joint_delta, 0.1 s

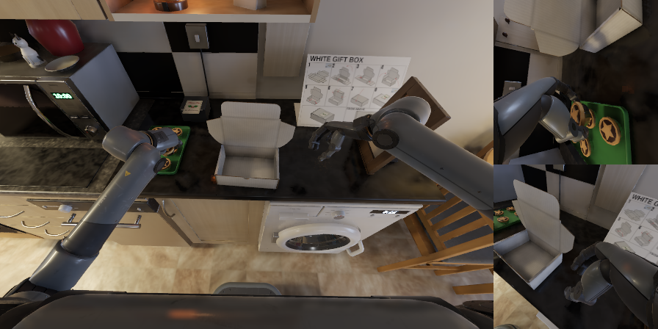R joints 12 75 -15 128 77 -59 42, 510 -217 164, -18 39 -91, 98 19 -11, 36, tips 17 21 124, 26 73 124, 6 73 125, -13 41 66. L joints 3 39 -13 122 21 -65 -23, 569 295 102, 39 42 -82, -72 69 1, 31, tips 16 -13 124, 26 -77 125, 6 -44 69, -13 -41 61. Torso joints 756. Base. Head 1 52. Camera 125 1 589, 61 1 -79, 1 -100 0

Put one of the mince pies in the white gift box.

R499500501500500501500499t499501499i500499500m500500500r500500500 L529479444519477480513485t500497500i500502500m500500500r500500500 B500500500
